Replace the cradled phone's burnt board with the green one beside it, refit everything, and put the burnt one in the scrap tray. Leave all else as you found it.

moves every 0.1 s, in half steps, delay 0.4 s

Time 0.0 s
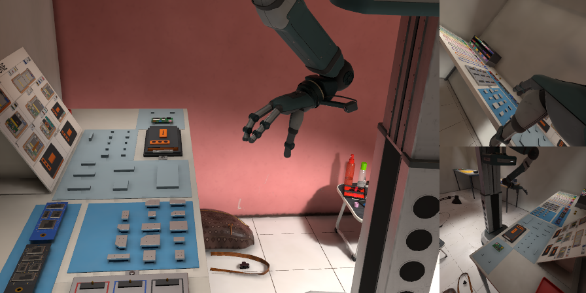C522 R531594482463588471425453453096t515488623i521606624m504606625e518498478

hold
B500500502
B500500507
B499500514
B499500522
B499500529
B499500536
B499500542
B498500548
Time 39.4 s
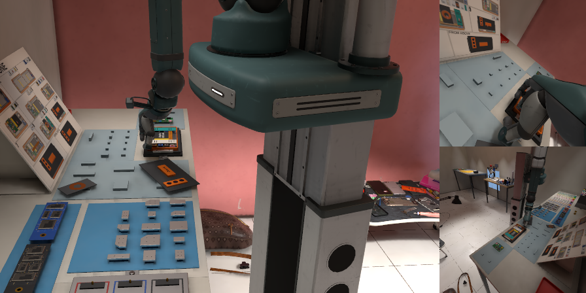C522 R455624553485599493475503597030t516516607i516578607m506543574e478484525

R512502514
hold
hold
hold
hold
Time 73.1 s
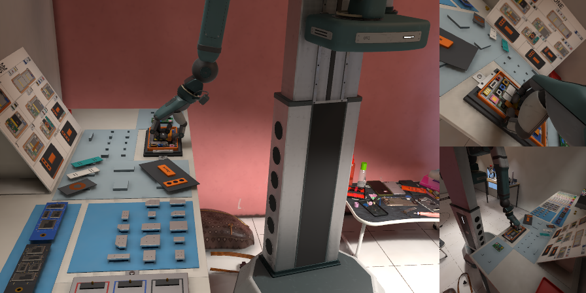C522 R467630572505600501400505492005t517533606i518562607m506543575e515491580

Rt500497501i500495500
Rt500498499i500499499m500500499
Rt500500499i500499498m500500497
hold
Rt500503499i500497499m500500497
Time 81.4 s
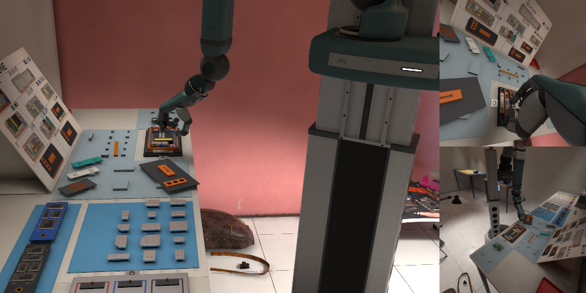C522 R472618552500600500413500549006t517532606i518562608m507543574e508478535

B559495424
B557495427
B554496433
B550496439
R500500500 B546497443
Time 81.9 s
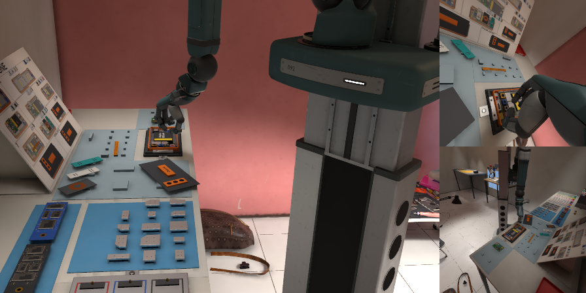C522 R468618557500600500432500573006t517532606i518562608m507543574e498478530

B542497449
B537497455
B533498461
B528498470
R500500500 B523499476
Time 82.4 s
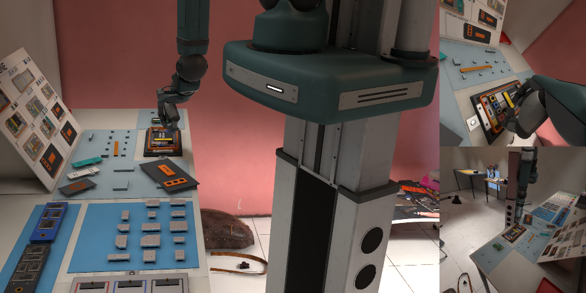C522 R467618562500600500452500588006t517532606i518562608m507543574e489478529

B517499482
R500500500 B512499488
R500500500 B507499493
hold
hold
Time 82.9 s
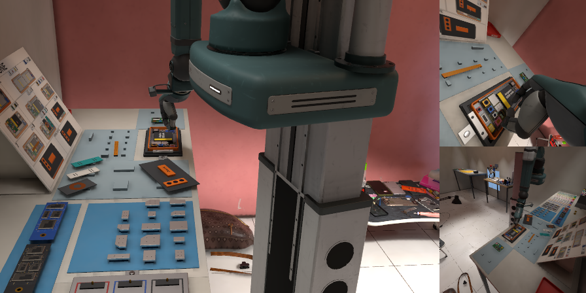C522 R467618565500600500465500593006t517532606i518562608m507543574e484478529

hold
hold
hold
hold
hold
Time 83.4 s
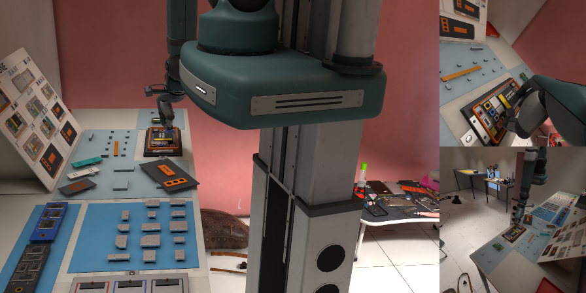C522 R466618565500600500466500594006t517532606i518562608m507543574e483478529

hold
hold
B500500500
hold
hold
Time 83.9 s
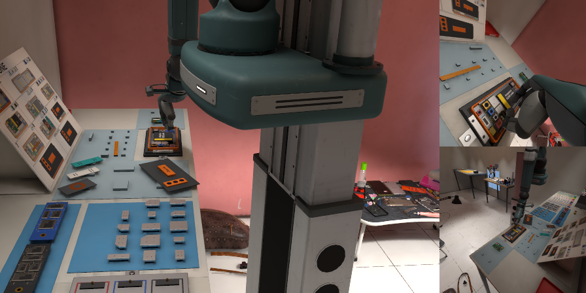C522 R466618566500600500466500594006t517532606i518562608m507543574e483478529

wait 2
R496504497499502503500t500499500
R490508494497506506500
R482516491492512511500
R476522488491516514500
R470526486490518515500
R469528485488520515500
R476534488490516512500
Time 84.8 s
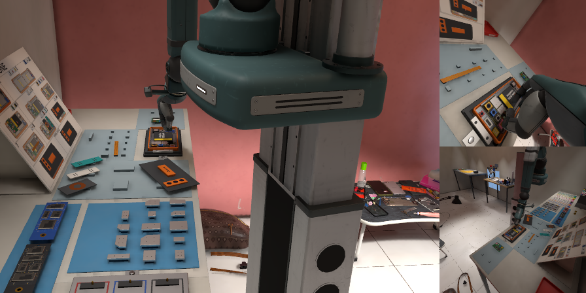C522 R464619565496600497471501596006t517532606i518562608m507543574e482479529

R486538491495510507500
R494532497
R496520497
R499510498500500500500
hold
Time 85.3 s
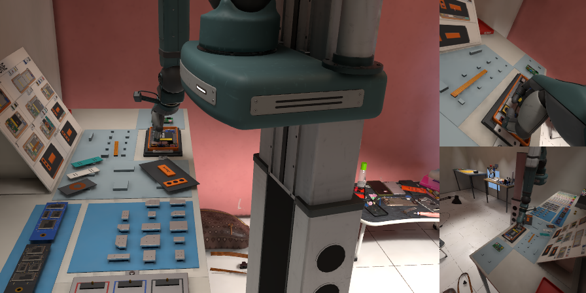C522 R457628561484598491484507598006t517531606i518562608m507543574e477487530

hold
hold
hold
hold
Rt501500501
hold
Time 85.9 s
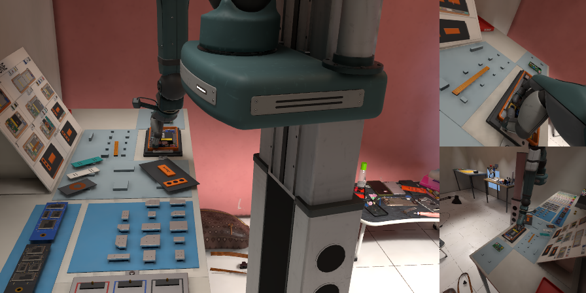C522 R457630561483598490485507599006t518532606i518562608m507543574e477489531

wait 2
Ri500501501
Rt500505500i500496500
hold
Ri501495500
Rt500499500i500499500
Rt500501498i500498499m500500499
R500504500t500503497i500497498m500500497
Rt500504498
Rm500500497
Rm500500497
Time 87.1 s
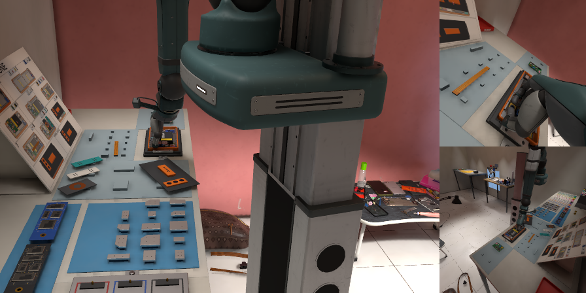C522 R457630561483598490485507599003t518533607i518559608m507543573e477489531

hold
Rm500500497
hold
Rm500500497
R502500499
R500494500
R500486504m500501499
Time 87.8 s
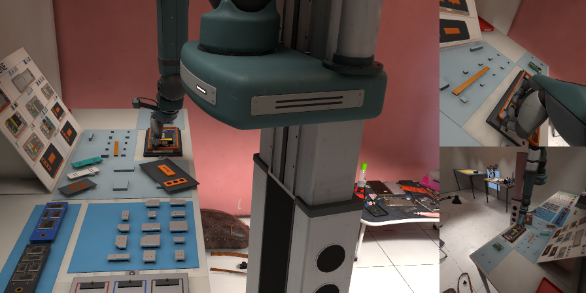C522 R457630561483598490485507599003t518533606i518559607m507543567e477490531

R500476521500502500500
R501472540500504500500
R498480564500506500500
R498494578500506500500
R500508572500506500500
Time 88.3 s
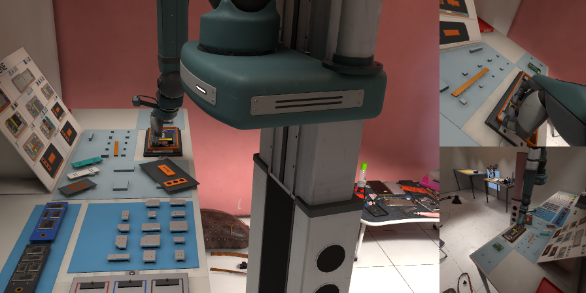C522 R457628563483598490485507599003t518533606i518559607m507544565e478487530

R501516554
R500518530
R501516511
hold
hold
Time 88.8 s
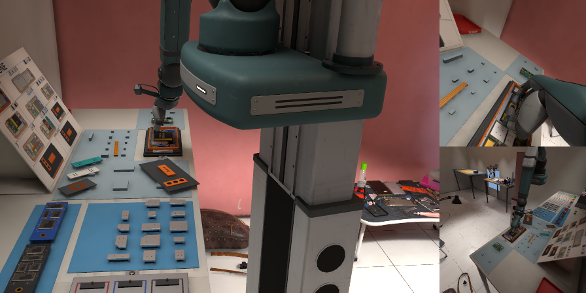C522 R456627579483598491490508599004t518533606i518559607m507544564e481489532

R500500500
hold
Rt500503498
Rt500501500i500499500
Rt500499500i500501500
Rt500498500i500502500
hold
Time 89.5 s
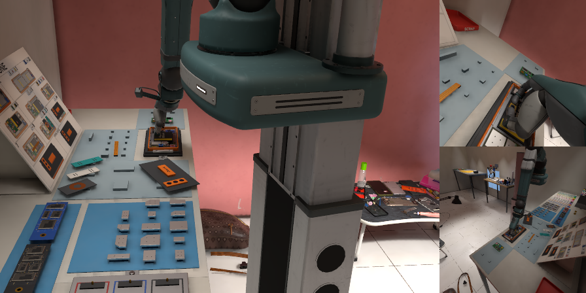C522 R456629581483598491490507599004t518533606i518559607m507544564e481492533

Rt500499500i500502500m500499504
R500498500m500500506
R501490497m500500506
R503482489m500500505
R509480470500498500500m500500504
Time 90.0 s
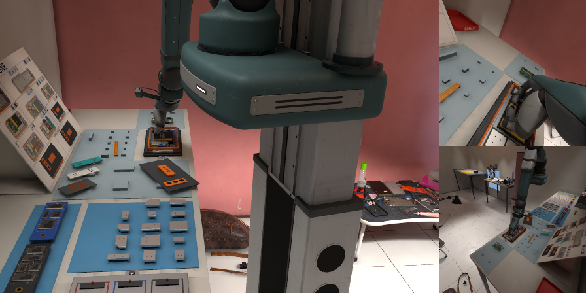C522 R456629581483598491490507599006t518532606i518561608m507544565e481492533

R514484450501496497500
R518494432501494497500
R519504424501494497500
R515516438499494498500
R508526460499496498500
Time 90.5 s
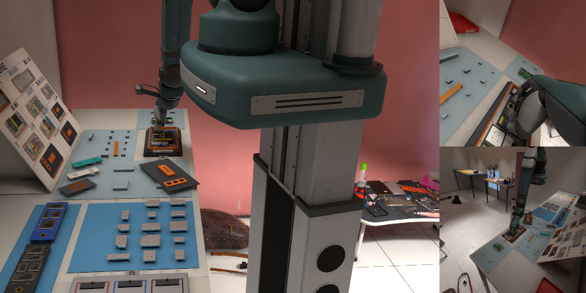C522 R458626577483598491489507599006t518532606i518562608m507544573e481487532

R504524482
R502518495
hold
hold
R500502500
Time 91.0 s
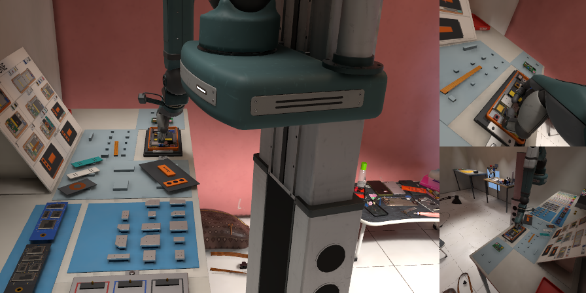C522 R461629562486599491485507599006t518532606i518562608m507544574e480488532

hold
hold
hold
Ri499501501
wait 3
Rt500501501i500500501
Rt500505500i501496500
Ri501495500
hold
R500502500t500497500i500496500
Rt500499499i500499500
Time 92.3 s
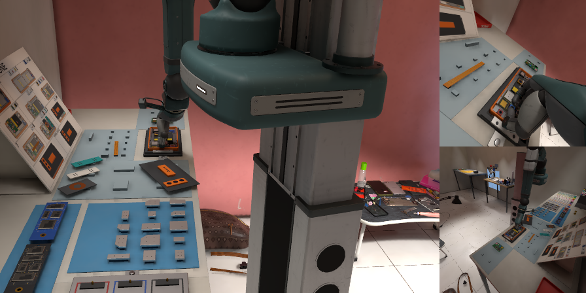C522 R462630562486599491485507599006t518532607i518562608m507544574e480489532

Rt500502498i500498499m500500497
hold
Rt500504498i500498499m500500497
Rm500500497
Rm500500497
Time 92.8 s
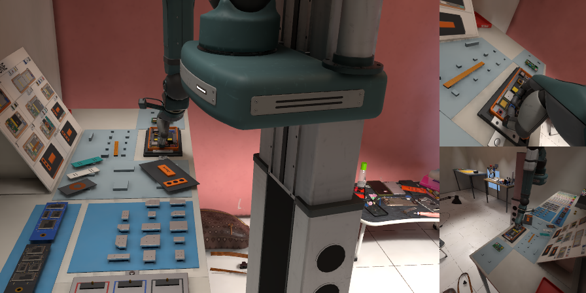C522 R462630562486599491485507599002t518533606i519557607m507544574e480489532

Rm500500497
hold
Rm500500497
R500498500
R500492500
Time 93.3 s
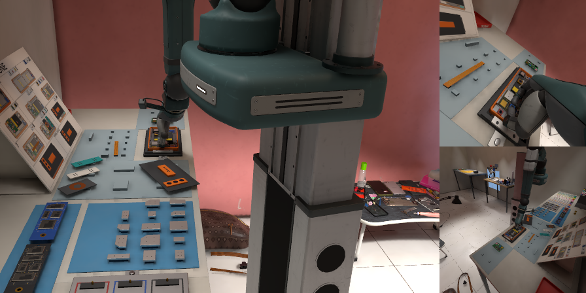C522 R462630562486599491485507599002t518534606i519557607m507544568e480489532

R500482509
R498474526500502500500
R497474547500504500500
R496484570500506500500
R496498579
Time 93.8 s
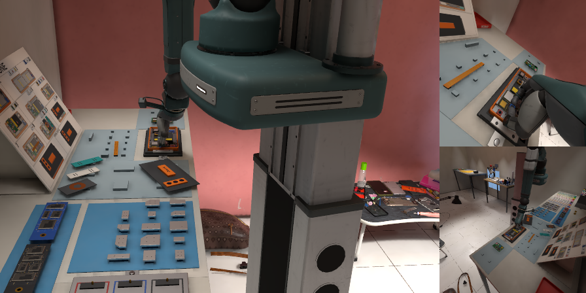C522 R462629562486599491485507599001t518534606i518557608m507544565e480489532

R497510567500504500500
R500518547
R501518524
R501514506
hold
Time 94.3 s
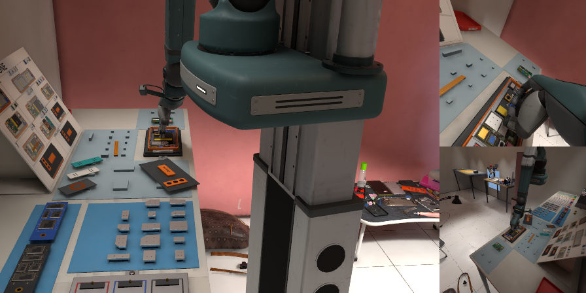C522 R460626578486599491489507599001t518534606i518557608m507544565e483488533

R502502499
hold
hold
Rt500502499
Rt500501500i500499500
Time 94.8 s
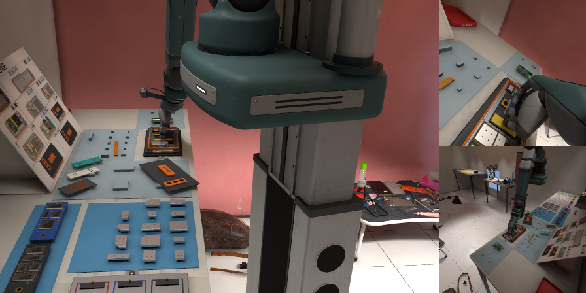C522 R461629582486599492489507599001t518534606i518557608m507544565e483491534

Rt500498500i500502500
Rt500496501i500504500
Rt500497500
Rt500499500i499503500m500499504
R499496498m500500506
R500488496m499500506
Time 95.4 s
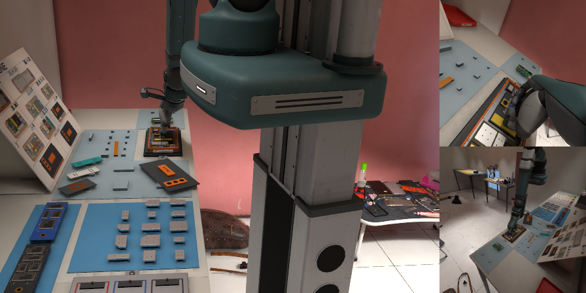C522 R461629581486599492489507599003t518533606i518558608m507544565e483491534

R504480486m499500505
R511480465499498498500m500500502
R515486442499496498500m500500502
R517496425501494497500
R518508427501494497500
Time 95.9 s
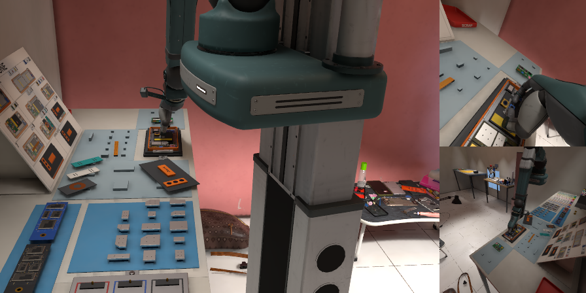C522 R461628581485599492489507599006t518532606i518562608m506543571e483489533

R514522445
R507526467499498498500
R501522486
R500514496
hold
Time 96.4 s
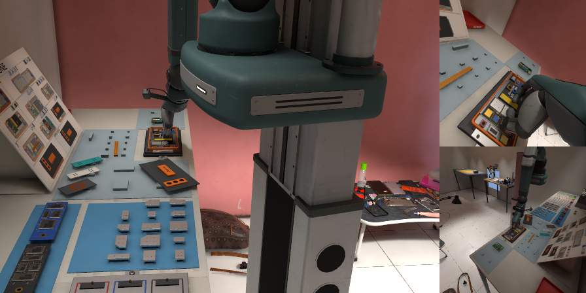C522 R465626565488599492485507599006t518532606i518562608m506543573e483486532

R500502500
hold
hold
Rt500500501
hold
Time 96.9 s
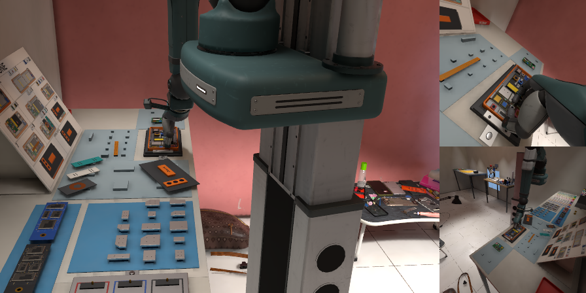C522 R466630562488599491485507599006t517532607i518562608m506543573e482489533

Ri500500501
hold
hold
R500504500i500501501
Rm500500501
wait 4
Rt500505499i500496500
Ri500495500
hold
Rt500497500i500496501
Rt500497500i500496501
Rt500499500i500501500
Rt500503499i500500499m500500498
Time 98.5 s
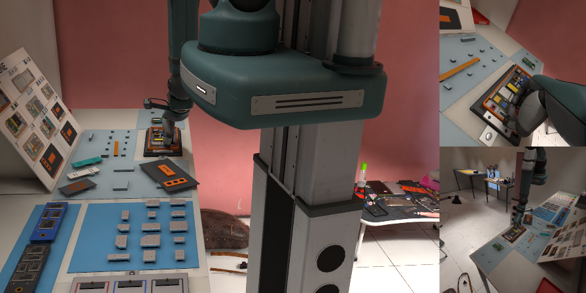C522 R466630562488599491485507599000t518535606i518558607m506543574e482489533

Rt500505499i500498499m500500497
Rm500500497
Rm500500497
Rm500500497
Rm500500497
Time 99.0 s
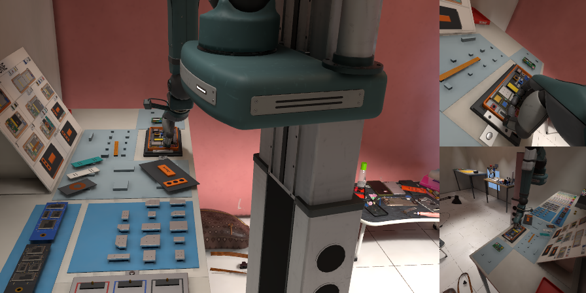C522 R466630562488599491485507599000t518534606i519555607m506543573e482489533

hold
Rm500500497
hold
R500498500
R500490500m500501498
R499480512
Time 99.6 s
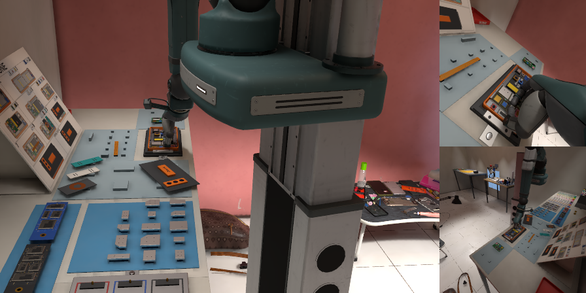C522 R466630562488599491485507599000t517534607i519555607m506543568e482489533

R500472530500502500500t501504498i501496498
R497476554500504500500
R495488573500504500500
R495500575500504500500
R497512563500504500500
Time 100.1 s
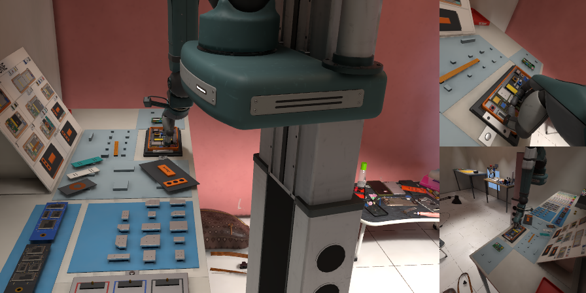C522 R466628563488599491485507599000t517535607i519555608m506544565e483487532

R499518541
R500518521
R501512506
hold
hold
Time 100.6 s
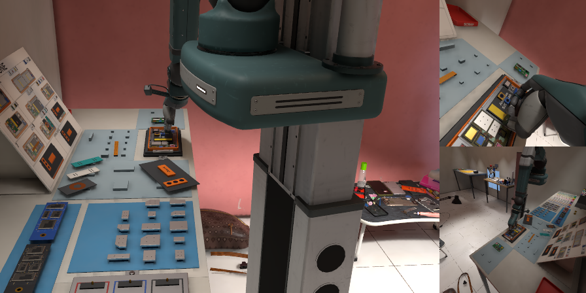C522 R464627580488599491488507599000t518534607i519555608m506544565e485489534

hold
Rt500502499i500498499
Rt500501500i500499500
Rt500498500i500502500
Rt500495500i500505500
Rt500496500i499507500m500500501
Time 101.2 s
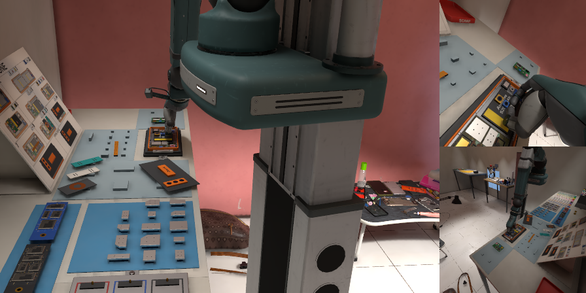C522 R464629582488599491489507599000t518534607i519555608m506544565e485491534

Rt500499500m500499505
Rm500499507
Rm500500506
R500496500m500500505
R501486497m500500502
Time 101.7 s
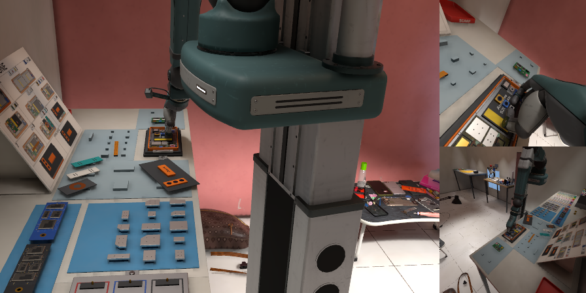C522 R464629582488599491489507599007t518531607i518561608m506544565e485491534

R504480486503500501500m500500502
R510480468508500503500
R513488452511500503500
R516496444514500504500
R514504450511500503500
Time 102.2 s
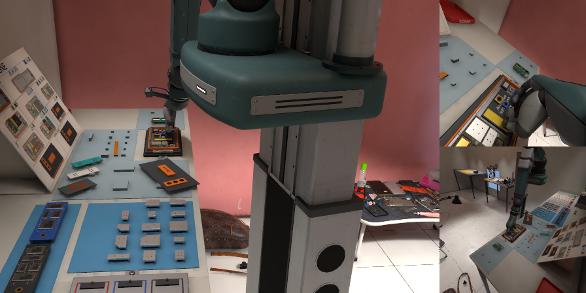C522 R465627582488599492489507599006t518532607i518562608m506543573e485488534

R509512466507500501500
R504512482504500500500
hold
R501502497500500500500
hold
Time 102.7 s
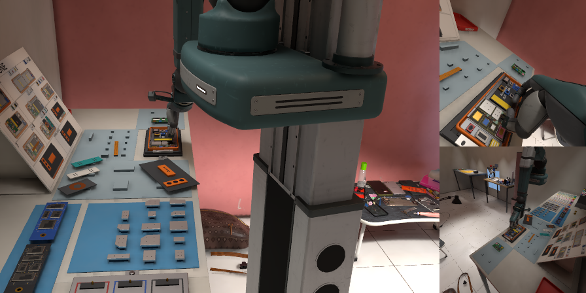C522 R468626570485599501488497599006t518532607i518562608m506543574e485488533

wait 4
R500510500t500502499i500498499
R499520498t500505498i500496498m500500498
R499522498t500502499i500498499m499500500
R500516500t500504498i500496498m500500498
Rt501506498i501494498m500500497
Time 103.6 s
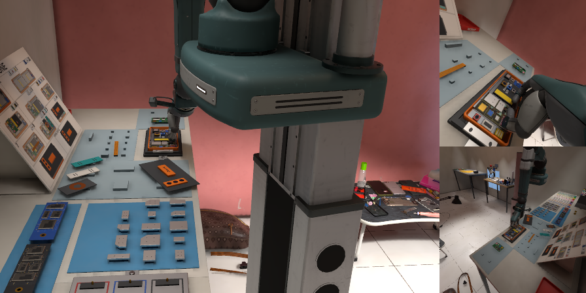C522 R468627569485599502488496599006t518532607i518562608m506543574e485489534

R500502500t500498501i500501501m500500501
hold
Rt499495502i499504502
Ri499503502
Rt499497502
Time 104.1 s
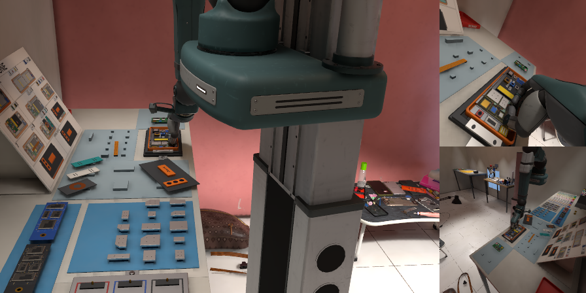C522 R468631568485599502488496599000t518537605i519556605m506543571e485493535

Rt500502502i500497502
Rt500503501i500496501
Rt500503500i500496500
Rt500501500i501495500
Rt500501499i500498499
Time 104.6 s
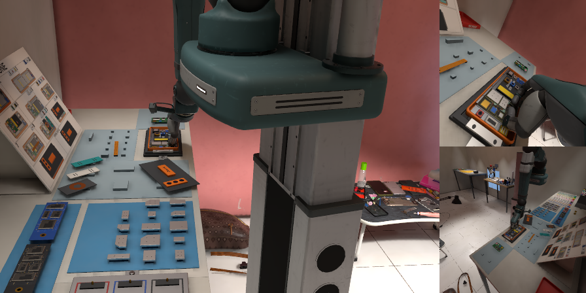C522 R468631568485599502488496599002t518534606i518558607m506543574e485492535

Rt500504497i501496497m500500498
Rt501507496i501494496m500500497
Rm500500497
Ri501493496m500500497
Rm500500497
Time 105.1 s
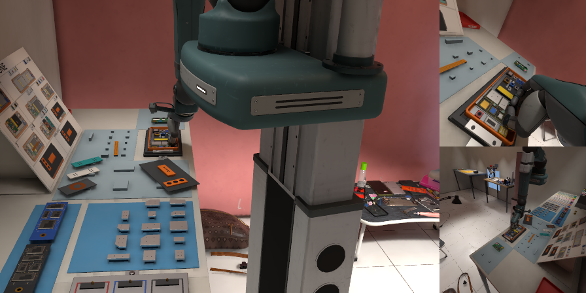C522 R468631569485599503488496599000t518535607i519556608m506543573e485492535

Rm500500497
hold
R502496499m500500497
R502486499
R500470500m500500497
R500458500
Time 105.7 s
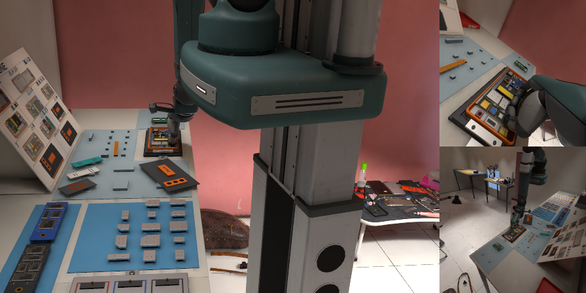C522 R468631569485599503488496599000t518535606i519556608m506543568e485492535

R499452498t501505497i501496498m500501498
R499450498t500504497i500497499
R498450496m500501500
R494452492500498500500t500504498
R480466475499492498500m500500501
